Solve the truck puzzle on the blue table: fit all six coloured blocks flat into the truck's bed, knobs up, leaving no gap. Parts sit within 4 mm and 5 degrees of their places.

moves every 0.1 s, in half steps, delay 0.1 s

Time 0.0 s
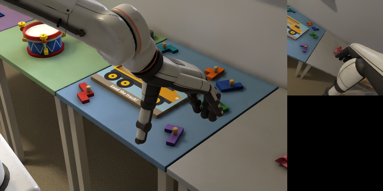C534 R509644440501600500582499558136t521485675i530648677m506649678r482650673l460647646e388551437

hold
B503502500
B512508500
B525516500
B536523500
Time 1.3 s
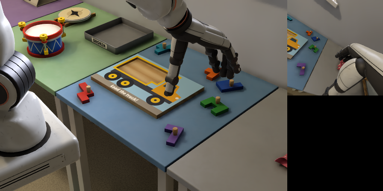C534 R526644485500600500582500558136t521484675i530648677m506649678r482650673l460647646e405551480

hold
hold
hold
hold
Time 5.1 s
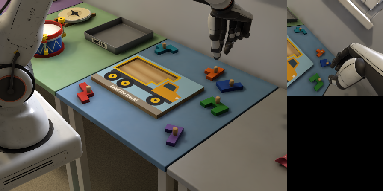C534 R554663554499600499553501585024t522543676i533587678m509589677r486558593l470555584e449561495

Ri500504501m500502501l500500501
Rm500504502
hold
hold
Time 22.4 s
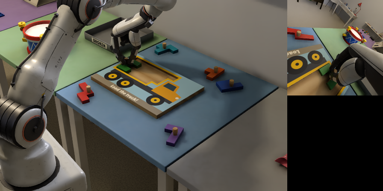C534 R477706620499600500405499531007t521551676i533576678m508582678r486561579l469560572e450616536

Rt500498500i500503500m500502500
Rt500494500i500508500m500506500r500499502l500499502
Ri500514501m500508500l500500504
Ri501512500m500505500r500497509l500498505
Rt500498500i501507500m500501500r500498506l501497508
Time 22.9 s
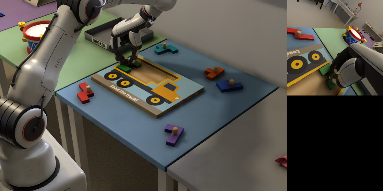C534 R477706620499600500405499531019t521546676i533584678m508588678r486560581l468559574e450616536

hold
Ri500499500r500498504l501500504
Rr500498504l501500502
R500496500r500499504l501500502
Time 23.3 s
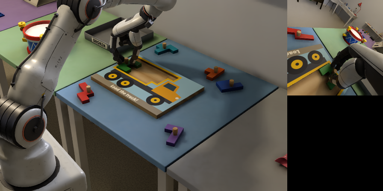C534 R477706620499600500405499531024t521544676i534591678m508589678r486557588l469556582e450616536

R498492499t501499501r500500503
R498476496r500501502l500499502
R498456493500502500500r500501502
R494450488500506500500
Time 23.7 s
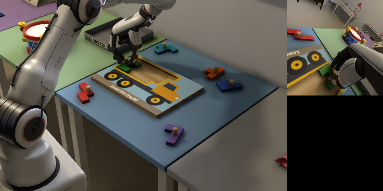C534 R477704620499600500405499531025t521543677i533590678m508589678r486556592l470556584e450615535

R488458480500510500500l501500500
R480474471500518500500
R474490462501524498500
R471498453501528498500
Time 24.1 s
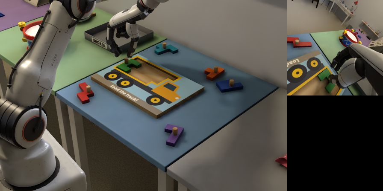C534 R474696617499600500408499539025t522543677i533590678m508589678r486557593l470555585e446608529

R467498451500530500500
R466496447500532500500
R464496446500532500500
R461496443500534500500
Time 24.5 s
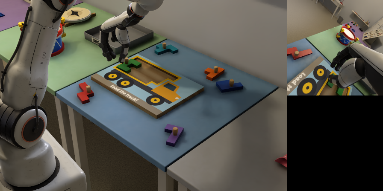C534 R467696606500600501419500559025t522543677i533590678m508589678r486557593l470555585e437596516

R461496440500534500500
R459496439500534500500
R459498439500536500500
R459498439500536500500
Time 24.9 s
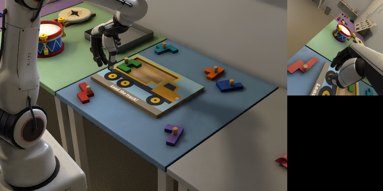C534 R459696594500600501437499578025t522543677i533590678m508589678r486557593l470555585e424588499

R461498440500536500500
R459498442500536500500
R462498444499534502500
R469498455497526500500
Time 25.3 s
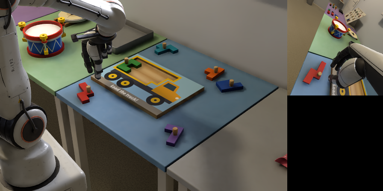C534 R450696582500600501462499593025t522543677i533590678m508589678r486557593l470555585e409585481

R478500467498518499500
R487510482500510500500
R495518491499504502500
R500514497
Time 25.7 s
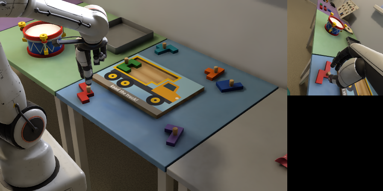C534 R444697574500600501477499597025t522543677i533590678m508589678r486557593l470555585e401586470

hold
hold
hold
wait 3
R502500501
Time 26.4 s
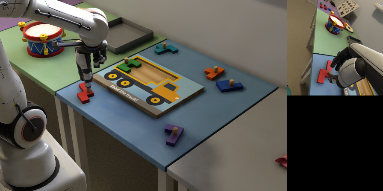C534 R444699574499600500477500597025t522543677i533590678m508589678r486557593l470555585e401586471

hold
hold
R500500497
hold
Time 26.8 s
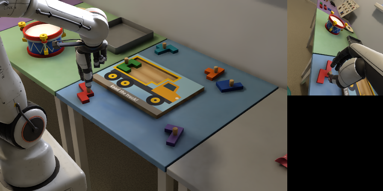C534 R444699574499600500477500597025t522543677i533590678m508589678r486557593l470555585e402586471

R500504500t500504499i500497500m501497500
R499512504501500498500
R496524505t500502499i500501500m500501500
R499530502t500504499i500501500m500499500r500500499l500500499
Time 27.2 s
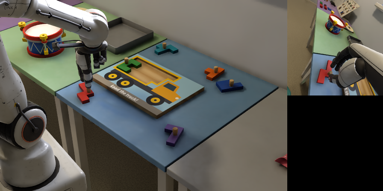C534 R444700574500600501477499597020t522546676i533588678m509587678r486557593l470555585e402586472

R500528500t499500500i500499500m500498500r499500500l500500499
R500524497t499502500i500497500m500496500l501500500
R500514497t500502501i500496500m500495500r500500501l500500501
Ri500496500m500495500
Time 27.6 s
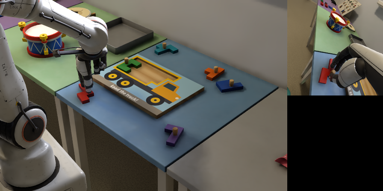C534 R444706575500600501477500597017t521548676i533587678m509585678r486557593l470555584e405585475

Rt500503500i500496500m500495500
Rt500505500i500496500m500495500
Rt500501500i500496500m500501500
Ri500496501m500501500
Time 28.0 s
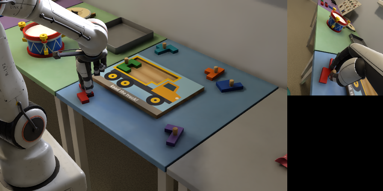C534 R444707575500600501477499597010t521550677i533582678m509580678r486557594l470555585e405585475

Rt500499499i500496500
Ri500495500
Rt500502499i500499499m500498499
Rt500507499i500498499m500497499r500500499l501500498
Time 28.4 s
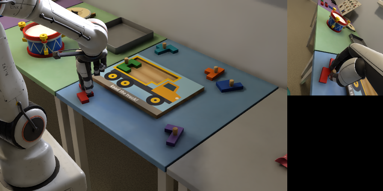C534 R444707575500600501477499597009t522549676i534577678m509582678r486557594l470555585e405585475

Rt500509498i499498499m499496498r500500496l501500496
R502488501i499497499
R503468502r500500496l501501496
R511446509500498500500m500496498r500500496l501501496
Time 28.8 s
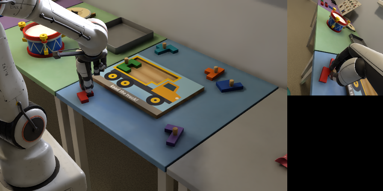C534 R444706575500600501477499597005t522552676i533577678m509581678r486557591l470556582e405586475

R523432519500496500500r500500496
R541442532499494502500t500507498i499497499m500495498r500501496l500501497
R557468548499490502500t500508498r500501496l500501497
R569490561499488502500r499501496l500501497
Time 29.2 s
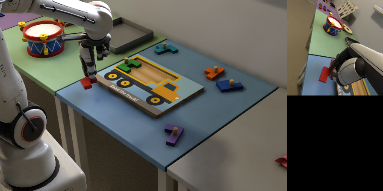C534 R449694579500600501475499597005t522552676i533576677m509581678r486557586l470557578e405585475

R576498566500488500500r499501496l500501497
R577500564500488500500m500494498l500501497
R576500566503488500500
R573500563503488500500r500502499l500501498
